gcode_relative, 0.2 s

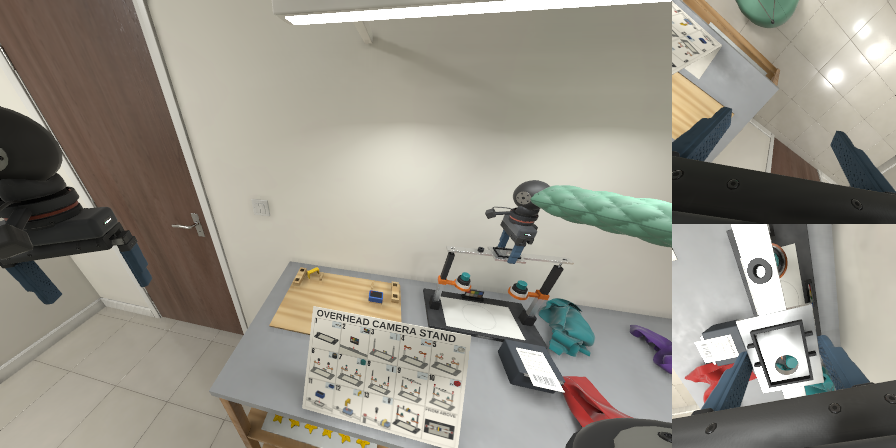R 562 -762 332, -1 -2 -100, 87 -49 0, 72. L 499 252 538, 0 0 -100, 0 100 0, 110. Base. Camera 147 -30 797, 83 -25 -50, -29 -96 0

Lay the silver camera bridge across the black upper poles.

T1 G91 G1 X0.8 Y1.2 Z-1.8 A0.3 B0.0 C0.0 S61.7
